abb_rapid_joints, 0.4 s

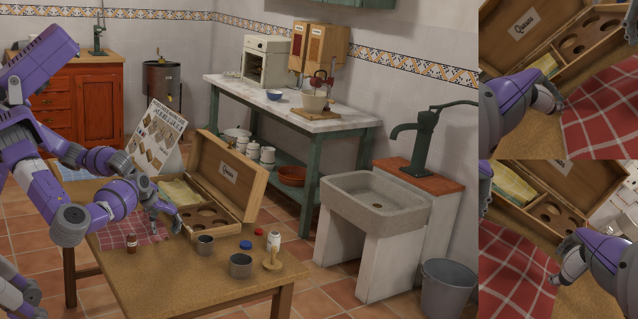R joints 52 59 -33 116 37 -69 44, 505 -278 29, 0 0 -100, 100 -3 0, 49, tips 15 15 124, 21 79 125, 4 78 125, -12 78 122. L joints 75 6 -66 94 13 -92 65, 516 -81 16, -1 0 -100, -100 2 1, 0, tips 17 -43 124, 22 -55 126, 3 -46 125, -13 -47 122. Torso joints 412. Base. Camera -63 -1680 877, 48 80 -35, 87 -49 8
T_ROB_R: MoveAbsJ [51.5,58.8,-33.4,115.6,37.2,-69.3,44.1], vmax, fine, tool0;
T_ROB_R: g_MoveTo 48.7;
T_ROB_R: Set_thumb [15.1,15.0,124.4];
T_ROB_R: Set_index [21.2,79.0,125.2];
T_ROB_R: Set_middle [3.9,78.4,125.0];
T_ROB_R: Set_ring [-12.4,78.3,121.7];
T_ROB_L: MoveAbsJ [75.2,6.0,-66.0,93.7,13.0,-92.0,65.3], vmax, fine, tool0;
T_ROB_L: g_MoveTo 0.0;
T_ROB_L: Set_thumb [16.6,-42.8,124.0];
T_ROB_L: Set_index [21.7,-55.2,126.4];
T_ROB_L: Set_middle [2.7,-45.5,124.7];
T_ROB_L: Set_ring [-12.9,-47.2,122.1];
Set_torso [411.6];
Set_base [0.0,0.0,0.0];

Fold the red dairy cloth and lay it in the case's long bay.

T_ROB_R: MoveAbsJ [51.9,58.9,-33.2,115.6,37.7,-69.6,43.8], vmax, fine, tool0;
T_ROB_R: g_MoveTo 48.5;
T_ROB_R: Set_thumb [15.3,14.9,124.5];
T_ROB_R: Set_index [21.1,78.2,125.2];
T_ROB_R: Set_middle [4.0,79.1,125.6];
T_ROB_R: Set_ring [-12.4,78.5,121.7];
T_ROB_L: MoveAbsJ [74.9,6.0,-66.3,93.2,13.1,-91.7,65.2], vmax, fine, tool0;
T_ROB_L: g_MoveTo 0.5;
T_ROB_L: Set_thumb [19.4,-73.7,107.3];
T_ROB_L: Set_index [19.3,-33.7,116.5];
T_ROB_L: Set_middle [5.5,-37.2,119.3];
T_ROB_L: Set_ring [-12.8,-48.0,122.0];
Set_base [-0.1,0.1,0.0];
